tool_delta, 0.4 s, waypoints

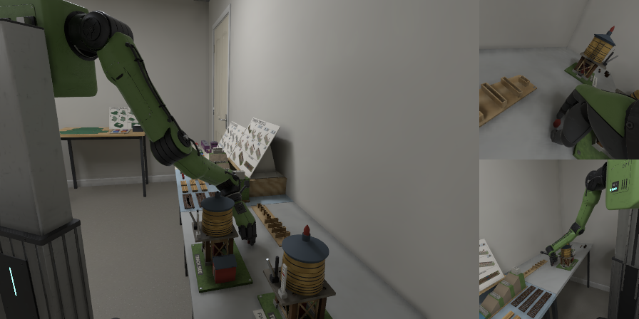R 47 510 821, 14 99 4, 45 -3 -89, 13, tips 14 28 124, 15 68 126, 6 43 74, -10 40 66. Base. Camera 524, 1 26 97, 100 -3 0

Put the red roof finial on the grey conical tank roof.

R499503502500500500492t501504501i501492500m500501500r500500500 B500500500
